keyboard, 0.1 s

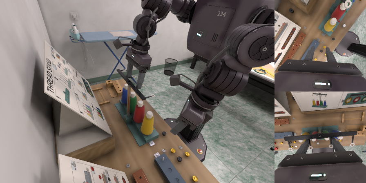R 5 291 467, -12 99 -6, -49 -1 87, 77. L 154 336 278, -22 97 14, 52 0 85, 39. Base. Camera 539, 4 60 80, 100 -7 0

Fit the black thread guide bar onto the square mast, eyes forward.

R> f3 x5
